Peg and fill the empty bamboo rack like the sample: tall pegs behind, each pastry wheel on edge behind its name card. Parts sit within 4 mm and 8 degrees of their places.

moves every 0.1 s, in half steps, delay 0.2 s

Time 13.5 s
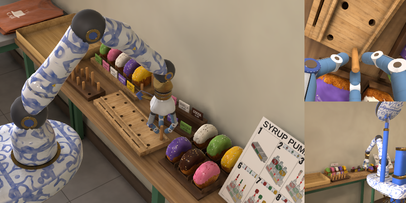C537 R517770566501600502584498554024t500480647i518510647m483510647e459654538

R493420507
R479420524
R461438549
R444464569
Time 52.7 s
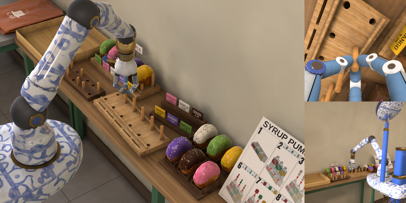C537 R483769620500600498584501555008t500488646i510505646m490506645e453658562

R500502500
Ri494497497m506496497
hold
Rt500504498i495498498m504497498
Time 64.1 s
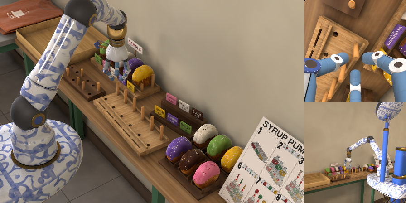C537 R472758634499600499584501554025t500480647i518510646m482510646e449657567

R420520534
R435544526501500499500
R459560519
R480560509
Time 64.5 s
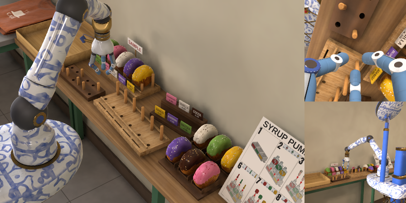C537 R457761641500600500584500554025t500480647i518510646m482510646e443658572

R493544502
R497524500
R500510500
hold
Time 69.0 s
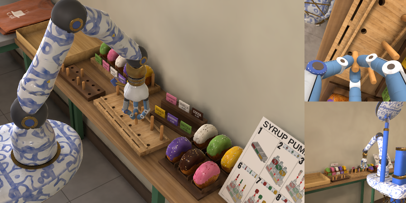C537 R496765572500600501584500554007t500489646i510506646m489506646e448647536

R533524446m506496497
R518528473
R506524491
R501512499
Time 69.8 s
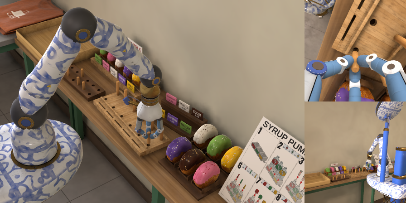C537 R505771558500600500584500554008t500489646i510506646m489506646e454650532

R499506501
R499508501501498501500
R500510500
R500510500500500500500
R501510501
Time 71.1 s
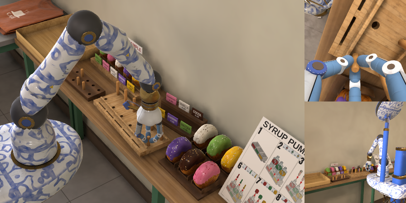C537 R505777558500600500584500554008t500489646i510506646m489506646e458652533

hold
hold
Rt500503498i496498498m503498498
Rt500500499i499500500m501500500
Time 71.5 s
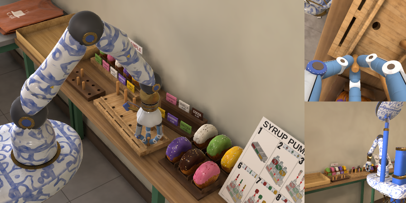C537 R505778558500600500584500554008t500489646i510506646m489506646e459653533

Rt500499500i501500500m499500500
Rt500498500i502501500m499501500
Rt500498500m498501499
Rt500497500i503502500m497502500
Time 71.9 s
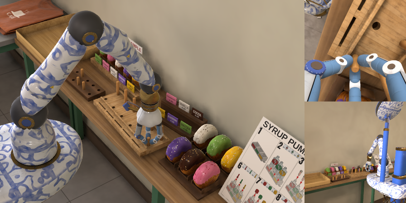C537 R505778558500600500584500554011t500487646i511506646m488506646e459653533

Rt500494500i505503500m495503500
Rm496503501
Ri504502500
Rt500498501
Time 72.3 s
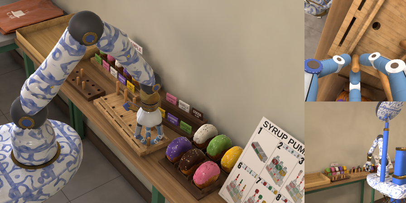C537 R505778558500600500584500554021t500481646i515509646m483509646e459653533

R500492500
R500476500
R499450501
R494424506
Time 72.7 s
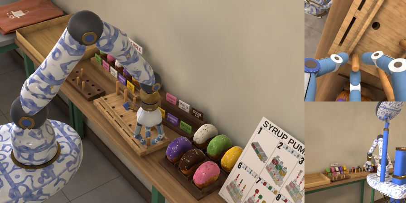C537 R505775558500600500584500554024t500479647i518510646m483510647e457652533

R482420521
R464436546
R449462567
R438484579
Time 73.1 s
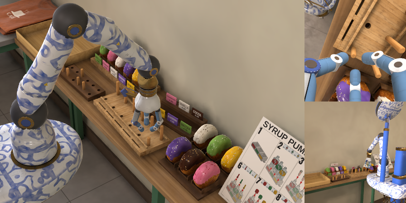C537 R501761563500600500584500554024t500479647i518510646m483510647e446646533

R433496583
R432500584
R433500586
R435500584
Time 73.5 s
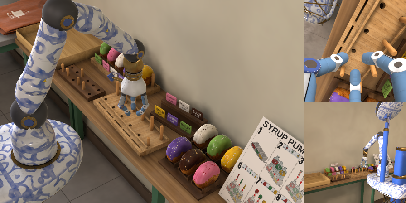C537 R487758580500600500584500554024t500479647i518510646m483510647e440644538

R433500583
R433500583
R433500583
R432500584e508512535
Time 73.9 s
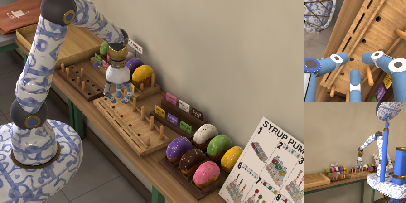C537 R474759598500600500584500554024t500479647i518510646m483510647e439645545

R432500584
R435500584
R433500583
R433500583
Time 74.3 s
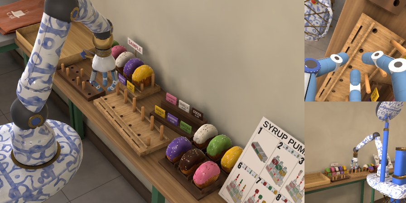C537 R460759616500600500584500554024t500479647i518510646m483510647e440647554

R433506583
R435516582
R442530574
R451544562
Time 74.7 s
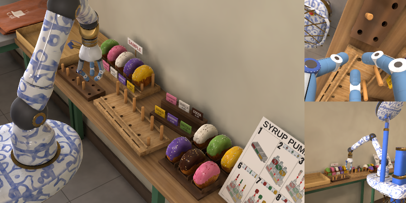C537 R446760634500600500584500554024t500479647i518510646m483510647e439653566

R468548541501500501500
R485542519
R496528504
R500512500
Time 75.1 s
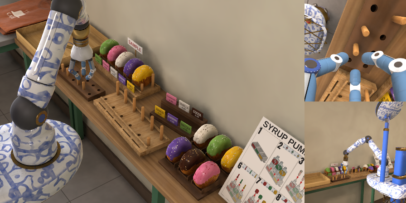C537 R438769643500600499584500554024t500479647i518510646m483510647e439660577

hold
hold
hold
R500512500
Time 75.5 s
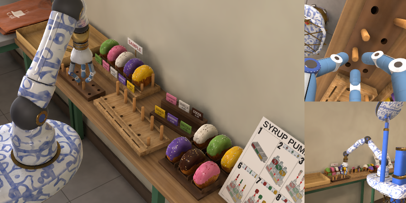C537 R438771643500600500584500554024t500479647i518510646m483510647e439660577

R501526499
R501534499
R500530500
R500518500
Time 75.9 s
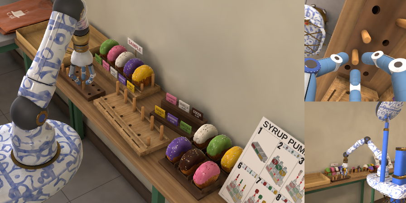C537 R438776643500600500584500554024t500479647i518510646m483510647e440662579

hold
hold
hold
Rt500504500i498499501m502499500
Rt500506500i493497501m504498500
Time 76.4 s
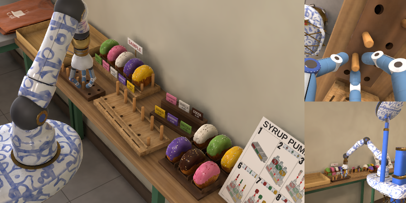C537 R438778643500600500584500554024t500479647i518510646m483510647e440663580

Rt500506500i496498500
Rt500506500i495497500m504497500
Ri496498500m504497500
Rt500502499i497498499m502499499
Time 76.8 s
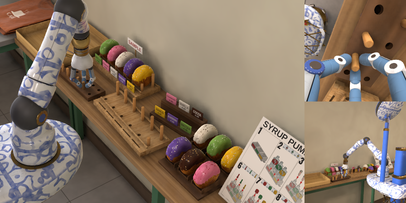C537 R438778643500600500584500554014t500486647i513508647m486508647e440663580

R500498500t500505497i493496496m507497496
R500484500t500507497i491495495m508496496
R500468500m508496496
R503456497
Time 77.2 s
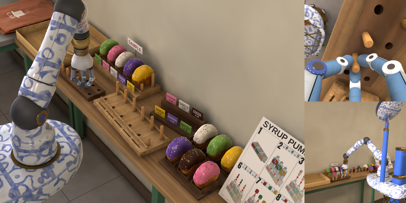C537 R438777643500600500584500554008t500489646i510506646m489506646e440663580

R508450489e502478472
R529456464e509472456
R550466440m507495496
R564482423
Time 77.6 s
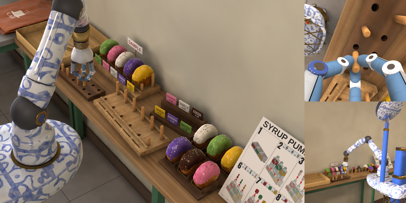C537 R441767640500600500584500554007t500490646i510506646m489506646e440658573

R569494417
R571500416
R569500414
R569500414
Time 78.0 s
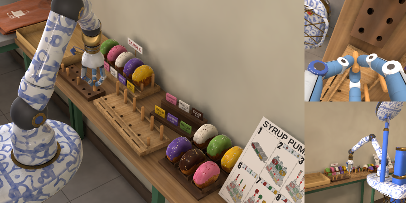C537 R455765623500600501584500554007t500489646i510506646m489506646e442651560

R572500414499500499500
R572500414
R571498416
R571498416
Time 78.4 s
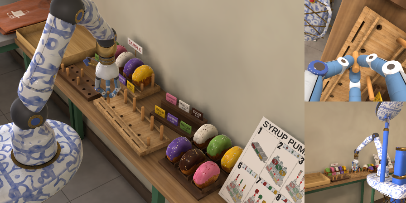C537 R470765605500600501584500554007t500489646i510506646m489506646e444648550

R569500414
R571502416e516500460
R569504417e521502462
R564510423
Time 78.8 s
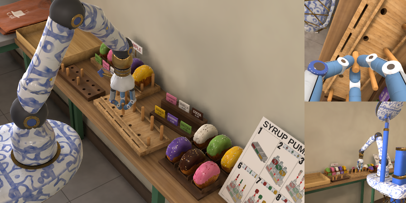C537 R484765587500600501584500554007t500489646i510506646m489506646e446647541

R556518431
R538524456499500499500
R519524477
R507516493
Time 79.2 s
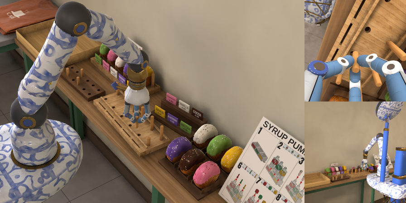C537 R496769573499600500584500554007t500489646i510506646m489506646e451649536

hold
hold
hold
R499502499
R499506499
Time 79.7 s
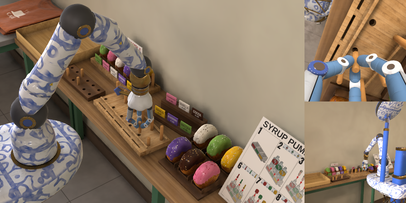C537 R497771572500600500584500554007t500489646i510506646m489506646e453649536

R497508500501500501500
R499510501
R500510500
R500510500
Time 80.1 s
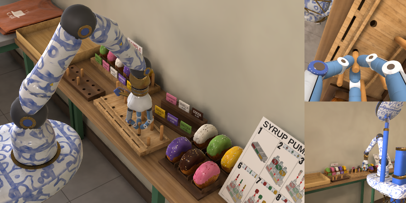C537 R496772572499600501584500554007t500489646i510506646m489506646e454650536

R500510500
R500510500
R500510500
R500512500
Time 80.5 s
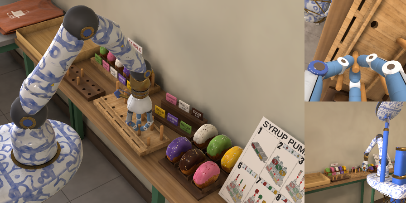C537 R496775572499600501584500554007t500489646i510506646m489506646e455651537

R500512500
R500510500
R500508500
hold
